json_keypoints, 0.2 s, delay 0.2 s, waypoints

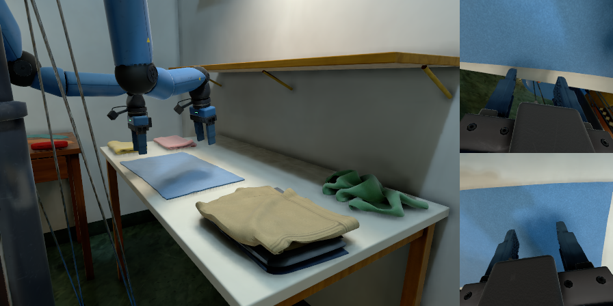R 457 -300 129, 16 -7 -98, -62 -79 -5, 56. L 393 -70 96, 0 -1 -100, -74 -67 0, 55. Base. Camera -582 -568 350, 95 16 -25, 17 -99 0
{"right": {"points": [437.4, -292.2, 247.5, 480.1, -270.6, 131.1, 433.4, -330.1, 127.5]}, "left": {"points": [392.7, -68.8, 216.2, 365.0, -94.9, 96.4, 420.7, -44.5, 96.1]}, "base": [0.0, 0.0, 0.000]}

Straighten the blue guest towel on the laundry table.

{"right": {"points": [485.2, -277.1, 222.3, 527.7, -254.2, 106.1, 481.7, -314.3, 102.2]}, "left": {"points": [381.0, -81.3, 198.4, 353.9, -108.0, 78.3, 410.3, -56.0, 78.5]}, "base": [0.1, 0.0, 0.000]}
